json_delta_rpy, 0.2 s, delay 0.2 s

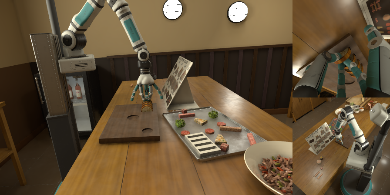R 428 -279 63, -3 -11 -99, -29 -95 12, 8, tips 0 -13 147, 89 -29 145, 8 10 146, -6 9 146, -90 -30 145. Base. Camera 163 -1274 402, 24 92 -30, 96 -27 -7

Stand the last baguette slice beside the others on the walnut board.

{"arm": {"position": {"x": 0.1, "y": -1.9, "z": -1.5}, "rotation": {"roll": 1.4, "pitch": -0.1, "yaw": -0.1}, "grip": 0.00}}
